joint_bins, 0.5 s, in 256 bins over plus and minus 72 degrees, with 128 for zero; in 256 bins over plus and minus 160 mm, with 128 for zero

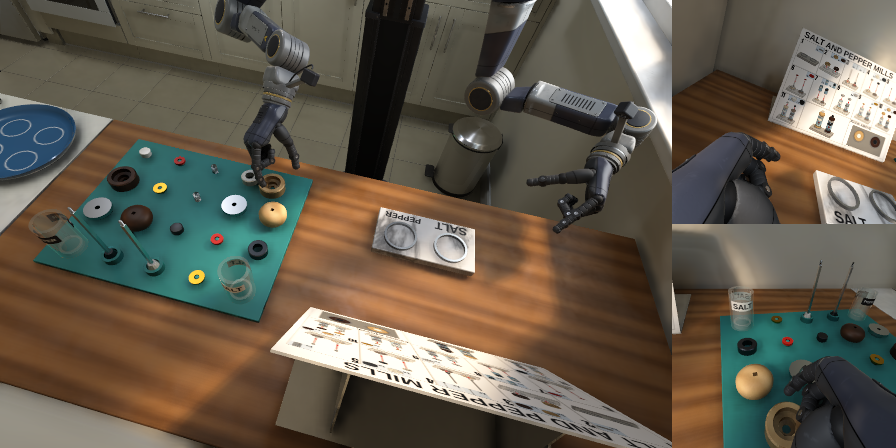R joints 85 34 -118 117 -4 -67 92, 446 -155 912, 27 38 -88, 82 -58 0, 48, tips 15 4 125, 15 90 126, 6 43 74, -10 40 67, -21 39 60. L joints 79 15 -18 84 72 -93 -11, 403 390 951, 30 -81 -50, -94 -34 0, 72, tips 15 12 123, 15 -106 124, 6 -44 74, -10 -40 66, -22 -39 59. Torso joints 652. Base. Camera 928 48 1463, -57 -8 -82, -24 97 7

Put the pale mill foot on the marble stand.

130 131 130 127 132 131 126 127 128 128 128 128 128 128 128 128 128 128 128 128 128 128 128 128 128 128 128 128 128 128 191 128 128 128 128 128 128 128 128 128 128 128 128 128 128 128 128 128 128 128
